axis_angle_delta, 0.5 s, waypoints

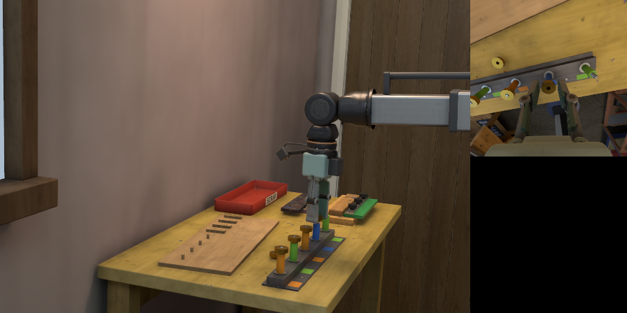R 778 4 855, 0 0 -100, -20 -98 0, 34. Camera 415 1450 1220, 35 -92 -17, -93 -37 4

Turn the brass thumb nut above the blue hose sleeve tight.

position: 0.0 0.0 0.0; rotation: 0.00 0.00 -1.00 47.4; gripper: 1.3
